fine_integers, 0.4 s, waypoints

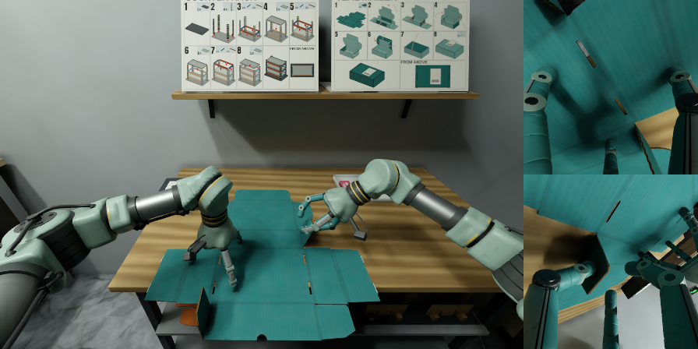R 580 -129 76, 11 68 -72, -8 73 68, 44, tips 0 -30 147, 25 15 147, -25 15 147. L 504 106 15, 0 0 -100, 0 100 0, 142, tips 0 82 147, 71 -41 147, -71 -41 147. Base. Head 0 31. Camera 114 -1 520, 86 0 -52, 0 -100 0
58032,-12918,7635,-563,27987,11016,4356,0,-3044,14685,2536,1471,14653,-2545,1510,14653,50445,10633,1462,58,31384,-13,14210,0,8215,14662,7135,-4128,14670,-7114,-4096,14691,0,0,0,-16,5402

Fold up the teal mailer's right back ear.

58122,-6792,7149,-558,27977,11051,4343,0,-3010,14598,2561,1492,14662,-2570,1531,14662,50360,10622,611,112,31380,-1,13405,0,7570,14835,6534,-3732,14870,-6820,-4023,14835,1,23,7,10,5430
